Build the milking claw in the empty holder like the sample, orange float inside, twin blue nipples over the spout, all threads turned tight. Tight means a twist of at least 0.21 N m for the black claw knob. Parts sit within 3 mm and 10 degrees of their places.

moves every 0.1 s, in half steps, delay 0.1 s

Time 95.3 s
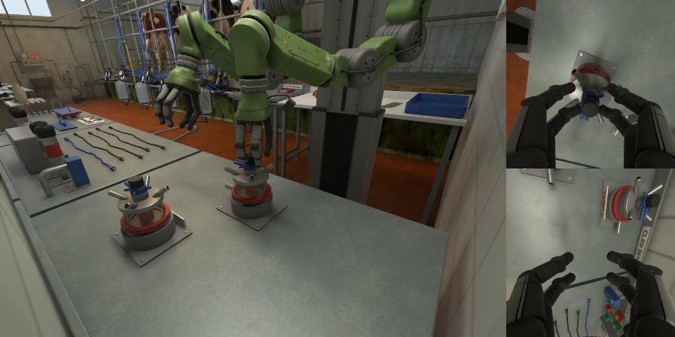C526 R444542416472592471447461425048t518468646i518532646m482533646r482467647e510519483 L499556382500600501446500416046t519531647i518470647m482480644r482520645e565512417

L489500491498614501500
L488500493500614500500
L487500497500616500500
L485500500500608500500
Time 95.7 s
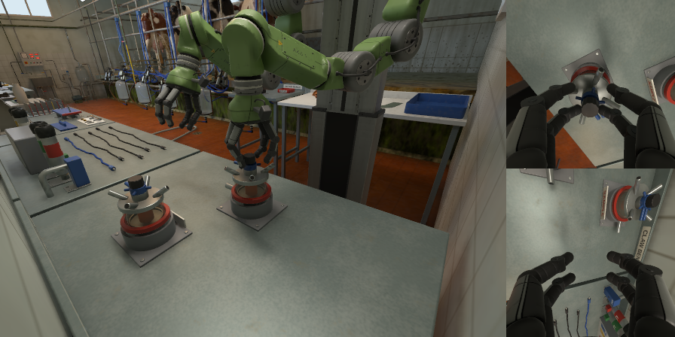C526 R444542416472592471447461425048t518468646i518532646m482533646r482467647e510519483 L496556380500600501401500483046t519531647i518470647m482480644r482520645e561514415

L492500502498568501500
L499500502498526501500
hold
hold
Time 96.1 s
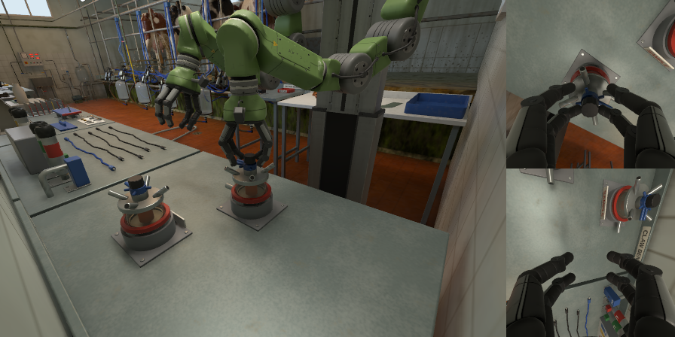C526 R444542416472592471447461425048t518468646i518532646m482533646r482467647e510519483 L494556380500600500401500514046t519531647i518470647m482479644r482519644e560514415

Lm500494500r500506500
Lm500491499r500510499
Lm500491499
Lm500488500r500512500
Lm500495502r500506502
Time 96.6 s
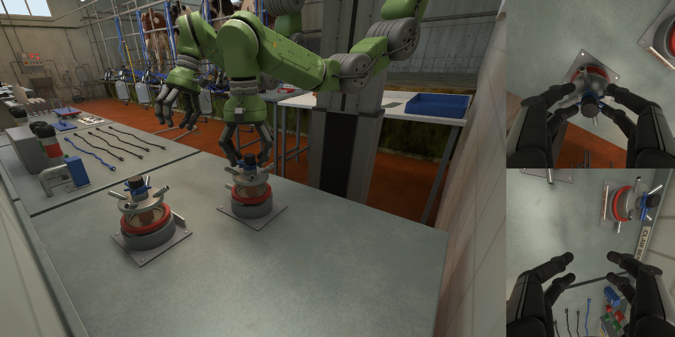C526 R444542416472592471447461425048t518468646i518532646m482533646r482467647e510519483 L494557380500600500401500513046t519531647i518470647m482471643r482528644e560514415

Lm500499502r500502502
Lm500502502r500499502
Lr500498501
Lm500501501
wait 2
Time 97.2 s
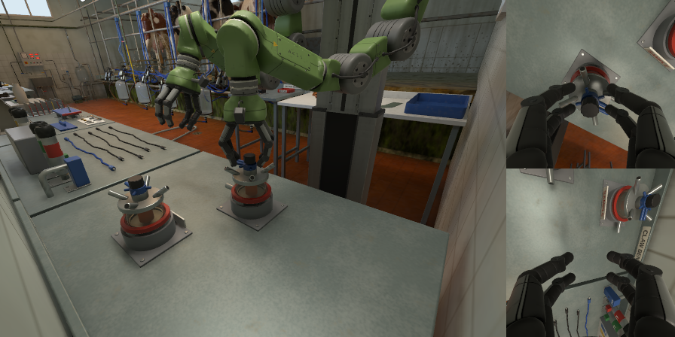C526 R444542416472592471447461425048t518468646i518532646m482533646r482467647e510519483 L494556380500600500401500513046t519531647i518470647m482468646r482531646e560514415

R509498495505484505500t500505500i500495500m500496500r500505500 L506478498497496503500
R518500491513464509500 L511458495494490508500
R529500484521440515500t500505500m500496500r500505500 L526448480489478511500
R536502480526424518500t500504500i500496500m500496500r500505500 L540452466487468512500
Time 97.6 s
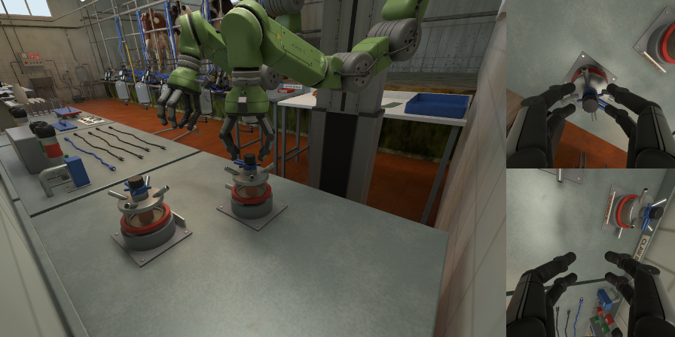C526 R446542414474592473469465412039t518472646i518528646m482529646r482471647e510519482 L496550378495600495400496505046t519531647i518470647m482469646r482531646e563514416

R539502477528416517500t500501500i500499500m500499500r500501500 L551460452487462514500
R541502476530414517500t500506498i500491498m500491498r500509497 L555472445490458515500
R541502476530410517500t500501500i500499500m500498500r500501500 L559482442492458515500
R539502477527410515500t500503499i500496499m500496499r500505499 L560488440492458515500
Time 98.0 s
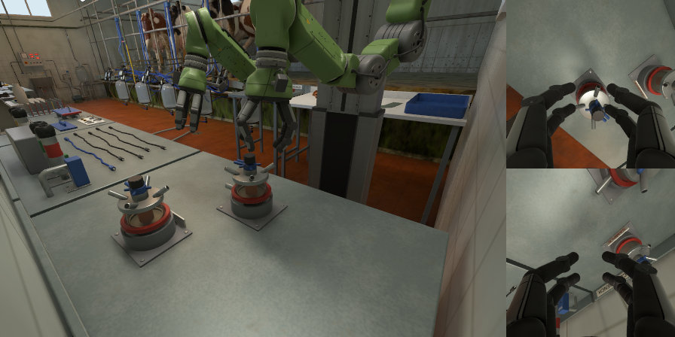C526 R455543409477595477531485406029t518477646i518522645m482524645r482477645e511519478 L507543367487598485404484477046t519531647i518470647m482469646r482531646e571516416

R538504479527410513500t500498501i500503501m500501501r500498501 L560492440492458517500
R540502478525410514500i500502501m500501501r500498501 L560496441495458518500
R540502478524410512500e499504475 L562498441497458518500e522508496
R539502477522410511500 L562498439497458518500
